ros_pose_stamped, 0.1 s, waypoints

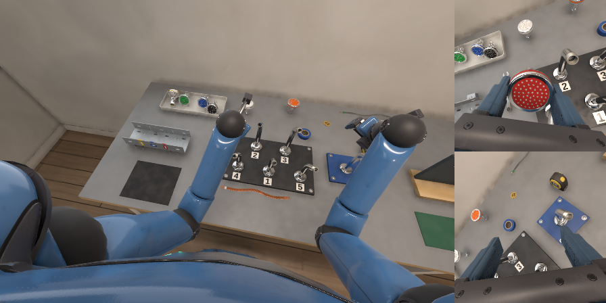R 572 -354 286, 59 -16 -79, -57 -78 -26, 94. L 583 65 246, 67 0 -75, -37 -87 -32, 64. Base. Camera 100 13 799, 54 10 -84, 19 -98 0
right_pose: {position: {x: 0.5722, y: -0.3536, z: 0.2856}, orientation: {x: -0.887, y: 0.333, z: -0.320, w: 0.028}}
right_gripper: {position: 0.0940}
left_pose: {position: {x: 0.5830, y: 0.0654, z: 0.2457}, orientation: {x: -0.904, y: 0.236, z: -0.346, w: 0.088}}
left_gripper: {position: 0.0640}
base: {forward: 0.0000, left: 0.0000, turn_left: 0.000}

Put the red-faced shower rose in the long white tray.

right_pose: {position: {x: 0.5726, y: -0.3535, z: 0.2852}, orientation: {x: -0.887, y: 0.333, z: -0.320, w: 0.028}}
left_pose: {position: {x: 0.5828, y: 0.0652, z: 0.2461}, orientation: {x: -0.902, y: 0.243, z: -0.344, w: 0.092}}
left_gripper: {position: 0.0539}
base: {forward: 0.0432, left: 0.0126, turn_left: -0.001}
